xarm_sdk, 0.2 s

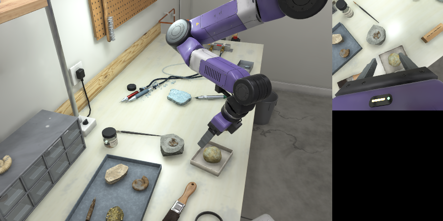R 344 235 119, 41 14 -90, 34 -94 0, 77. Camera -214 661 722, 74 -35 -58, -44 -90 -1
arm.set_servo_cartesian([343.8, 234.8, 119.4, 180.0, -25.7, 19.6])
arm.set_gripper_position(591)

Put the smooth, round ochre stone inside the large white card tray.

finish()
